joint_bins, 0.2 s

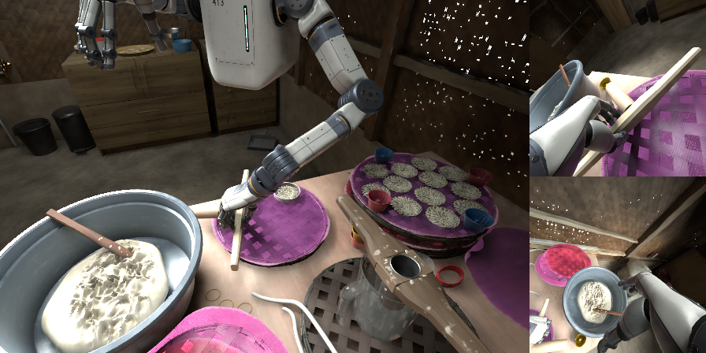R joints 104 10 -73 93 -112 102 -104, 457 45 478, 0 0 -100, 100 0 0, 96, tips 15 -12 123, 21 106 124, 4 106 125, -13 107 122, -28 104 102. L joints 16 44 -38 90 78 -57 -63, 369 157 62, 0 0 -100, -22 98 0, 17, tips 20 -37 124, 24 -71 126, 4 -67 125, -13 -62 123, -28 -78 109. Torso joints 655. Camera 795 453 581, -71 -37 -60, -45 89 -2

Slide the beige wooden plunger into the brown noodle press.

128 128 128 128 128 128 128 255 128 128 128 128 128 128 128 128 128 128 128 128 128 128 128 128 143 133 153 128 120 146 5 128 128 128 128 128 128 128 128 128 128 128 128 128 128 128 128
